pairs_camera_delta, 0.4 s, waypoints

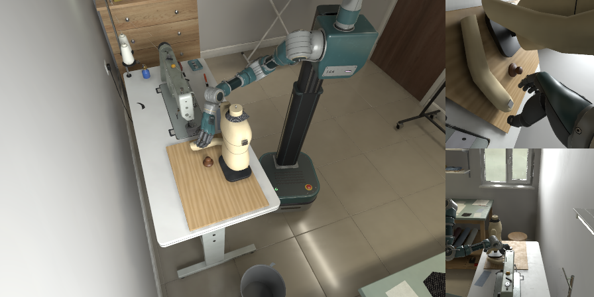R -110 -48 1348, -60 57 56, 33 81 -48, 72, tips 15 4 124, 21 90 126, 4 90 125, -13 91 122, -28 92 108. Base. Camera 1102, 1 -63 -78

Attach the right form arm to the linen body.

position x=-19 y=+28 z=+37 rotation rx=+0.5 ry=+0.4 rz=-0.4 grip=+1 thumb thumb_x=+0 thumb_y=+0 thumb_z=+0 index index_x=+0 index_y=+1 index_z=+0 middle middle_x=+0 middle_y=+0 middle_z=+0 ring ring_x=+0 ring_y=+0 ring_z=+0 little little_x=+0 little_y=+0 little_z=+0 | base forward=+0 left=+0 turn_left=+0.0
